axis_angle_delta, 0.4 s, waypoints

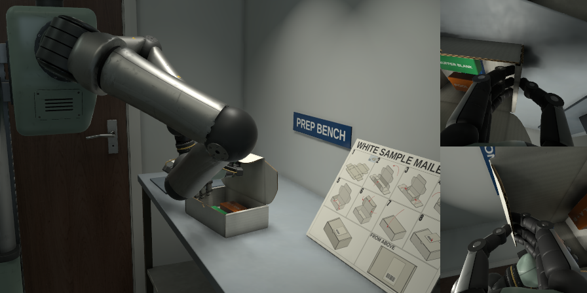R 521 -2 1075, 78 61 -10, -13 0 -99, 0, tips 0 -11 144, 23 2 145, 0 4 146, -23 7 146. L 470 120 939, 26 -8 -96, -12 99 -11, 4, tips 0 17 144, 23 -4 146, 0 -5 146, -23 -5 146. Base. Camera -32 -1188 1391, 39 90 -21, 92 -40 0

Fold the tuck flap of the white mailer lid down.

right position: 0.2 -0.1 0.7; rotation: -0.11 0.99 -0.07 7.0; thumb: 0.0 1.8 -0.9; index: 0.0 -0.2 -0.1; middle: 0.0 -1.1 -0.5; ring: 0.0 -1.2 -0.5
left position: 0.0 0.0 0.0; rotation: 0.44 0.18 -0.88 0.2; gripper: 0.0; thumb: 0.0 -1.7 -0.7; index: 0.0 1.0 -0.5; middle: 0.0 1.0 -0.4; ring: 0.0 0.8 -0.3
base: 0.0 0.0 0.0
